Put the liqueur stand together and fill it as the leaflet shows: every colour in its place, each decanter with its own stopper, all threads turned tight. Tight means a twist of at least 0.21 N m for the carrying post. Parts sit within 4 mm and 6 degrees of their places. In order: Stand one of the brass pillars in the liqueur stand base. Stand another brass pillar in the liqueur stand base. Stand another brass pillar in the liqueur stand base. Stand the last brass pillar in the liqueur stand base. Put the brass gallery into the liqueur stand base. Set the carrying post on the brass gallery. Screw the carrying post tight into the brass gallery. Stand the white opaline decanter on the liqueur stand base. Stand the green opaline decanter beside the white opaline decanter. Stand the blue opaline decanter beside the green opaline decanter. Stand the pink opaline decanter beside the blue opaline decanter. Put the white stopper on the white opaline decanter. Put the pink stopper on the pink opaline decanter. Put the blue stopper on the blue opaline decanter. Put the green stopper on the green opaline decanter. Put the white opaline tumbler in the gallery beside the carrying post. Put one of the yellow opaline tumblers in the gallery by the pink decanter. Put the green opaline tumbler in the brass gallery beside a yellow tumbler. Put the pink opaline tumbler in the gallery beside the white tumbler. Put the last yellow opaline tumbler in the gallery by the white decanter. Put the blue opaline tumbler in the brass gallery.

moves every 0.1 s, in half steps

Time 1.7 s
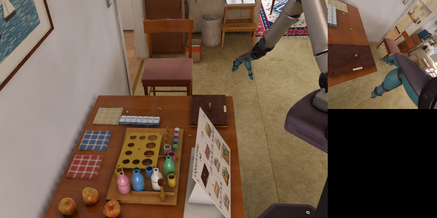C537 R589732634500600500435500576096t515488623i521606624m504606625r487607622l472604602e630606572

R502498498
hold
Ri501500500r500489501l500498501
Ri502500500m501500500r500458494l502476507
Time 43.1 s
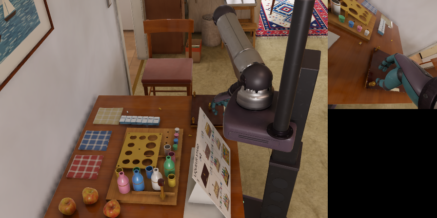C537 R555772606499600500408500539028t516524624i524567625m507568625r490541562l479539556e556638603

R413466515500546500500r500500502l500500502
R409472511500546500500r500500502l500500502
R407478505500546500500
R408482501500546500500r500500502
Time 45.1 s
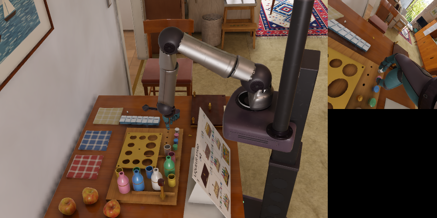C537 R489768575499600501519499598027t515526624i524568625m507568625r490541566l478539559e501630534

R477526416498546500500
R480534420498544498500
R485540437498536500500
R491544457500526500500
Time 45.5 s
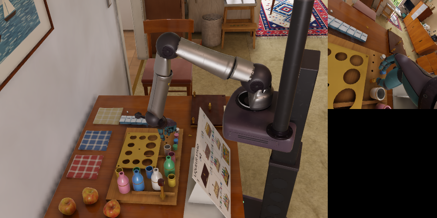C537 R484773561500600500544500590027t515526624i524568625m507568625r490541566l478539559e498637534

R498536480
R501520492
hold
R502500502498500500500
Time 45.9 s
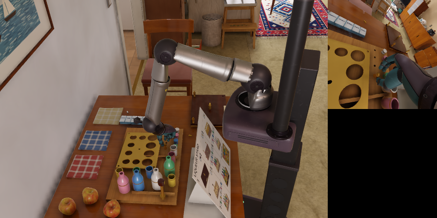C537 R484778558500600501549500587027t515526624i524568625m507568625r490541566l478539559e496642534

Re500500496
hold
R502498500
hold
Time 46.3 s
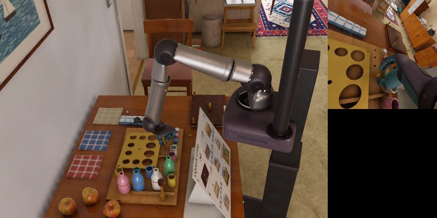C537 R484778558500600500550500587027t515526624i524568625m507568625r490541566l478539559e496641533

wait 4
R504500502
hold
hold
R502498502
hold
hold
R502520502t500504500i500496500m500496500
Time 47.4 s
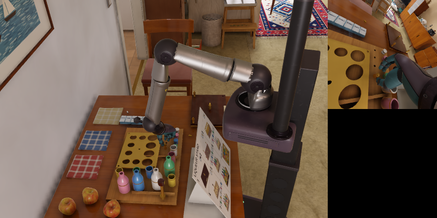C537 R484778558500600500549500587026t515526624i524567625m507568625r490541566l478539559e496641533

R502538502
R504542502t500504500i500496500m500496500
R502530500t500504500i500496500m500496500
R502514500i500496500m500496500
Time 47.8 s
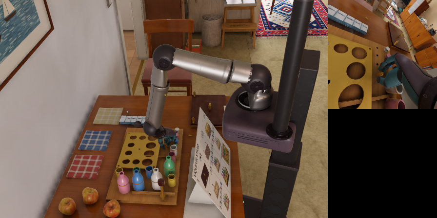C537 R484784558500600500549500587017t515531624i524563625m507563625r490541566l478539559e495647533

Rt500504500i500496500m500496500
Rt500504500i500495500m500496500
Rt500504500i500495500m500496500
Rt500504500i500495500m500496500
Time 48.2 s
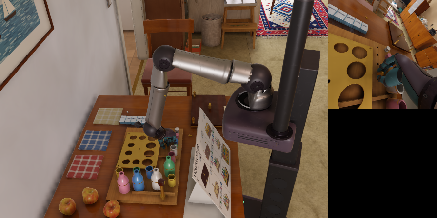C537 R484785558500600500549500587007t515535624i524557625m507558625r490541566l478539559e494648533

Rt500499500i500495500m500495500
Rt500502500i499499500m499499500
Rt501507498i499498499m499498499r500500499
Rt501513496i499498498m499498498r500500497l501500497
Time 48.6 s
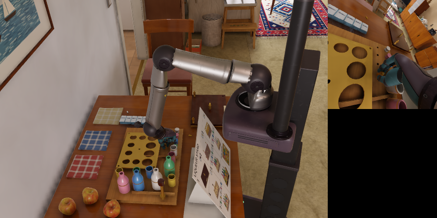C537 R484785558500600500549500587005t515536625i524555626m506556625r490541566l478539559e494648533

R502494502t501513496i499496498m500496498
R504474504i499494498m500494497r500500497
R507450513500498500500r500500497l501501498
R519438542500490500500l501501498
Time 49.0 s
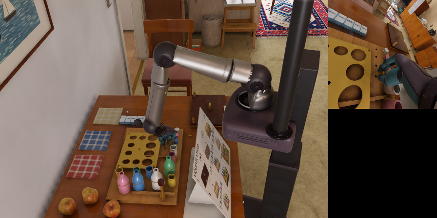C537 R484781559500600500549500587004t515537624i524555625m506557625r490541562l479540556e495644534

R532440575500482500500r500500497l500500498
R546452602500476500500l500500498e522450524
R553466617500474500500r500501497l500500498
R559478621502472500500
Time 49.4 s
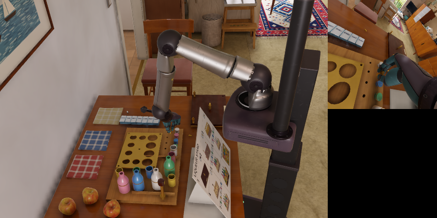C537 R491772577500600500536500593003t515537624i524555625m506557625r490541559l479540553e499635538

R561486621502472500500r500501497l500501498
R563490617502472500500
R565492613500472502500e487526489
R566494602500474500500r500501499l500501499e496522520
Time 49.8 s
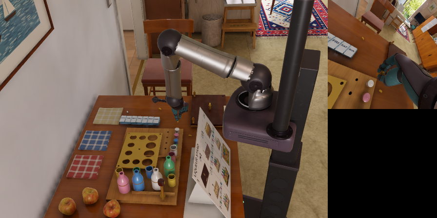C537 R502770598499600500519500598003t515537624i524555625m506557625r490542557l478541551e500635540

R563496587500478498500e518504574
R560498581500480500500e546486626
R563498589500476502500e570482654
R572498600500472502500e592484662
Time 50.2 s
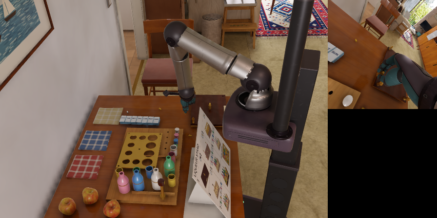C537 R511770611500600500508500600003t515537624i524555625m506557625r490542556l478542551e505635557

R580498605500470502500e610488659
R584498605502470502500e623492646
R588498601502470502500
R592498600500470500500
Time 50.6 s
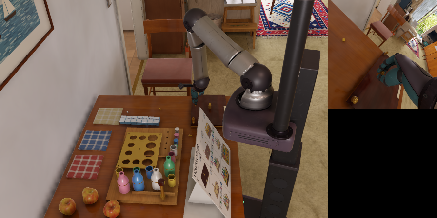C537 R526770629500600500490500600003t515537624i524555625m506557625r490542556l478542551e525633583

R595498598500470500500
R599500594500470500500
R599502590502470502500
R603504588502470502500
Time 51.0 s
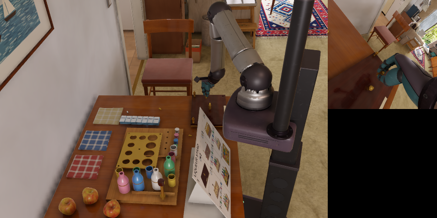C537 R544771648500600500471500596003t515537624i524555625m506557625r490542556l478542551e551634599

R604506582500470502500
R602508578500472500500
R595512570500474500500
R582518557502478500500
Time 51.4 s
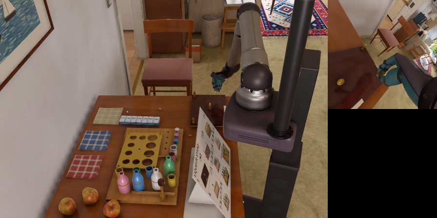C537 R562773661500600499455501589003t515537624i524555625m506557625r490542556l478542551e583639606

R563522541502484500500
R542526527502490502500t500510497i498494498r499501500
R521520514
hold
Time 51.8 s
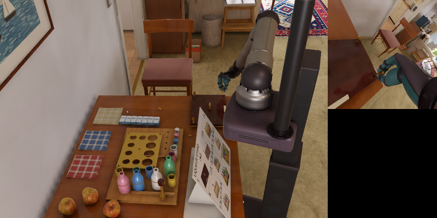C537 R569777666500600500450500587004t515537624i524555625m506556625r490543556l478542551e604648605

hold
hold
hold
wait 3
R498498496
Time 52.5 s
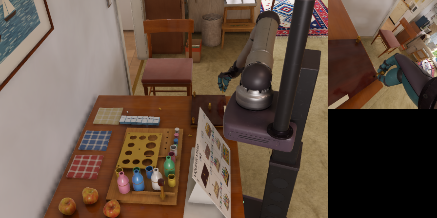C537 R569777666499600500450500586004t515537624i524555625m506556625r489543556l478542551e605649605

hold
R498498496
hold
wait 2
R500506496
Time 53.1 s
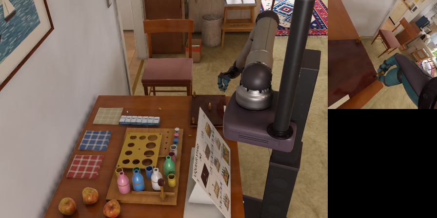C537 R569777666499600500450500586004t515537624i524555625m506556625r489543556l478542551e604649605

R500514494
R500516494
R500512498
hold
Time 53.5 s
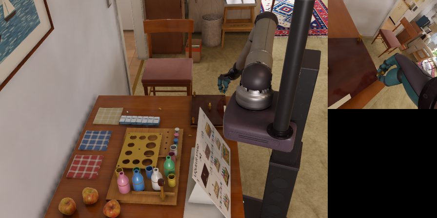C537 R569780666499600500450500586004t515537624i524555625m506556625r489543556l478542551e603650606

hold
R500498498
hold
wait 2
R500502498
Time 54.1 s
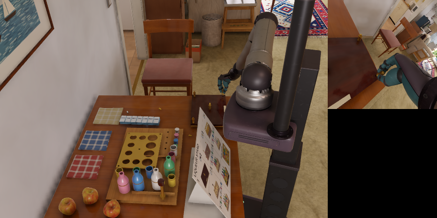C537 R569780666499600500450500586004t515537624i524555625m506556625r489543556l478542551e603651606

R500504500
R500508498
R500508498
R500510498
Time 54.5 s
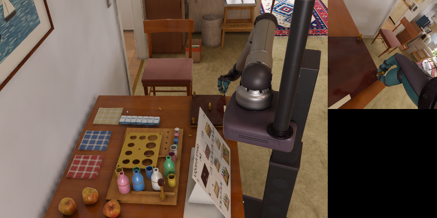C537 R569782666499600500450499586004t515537624i524555625m506556625r489543556l478542551e603652607

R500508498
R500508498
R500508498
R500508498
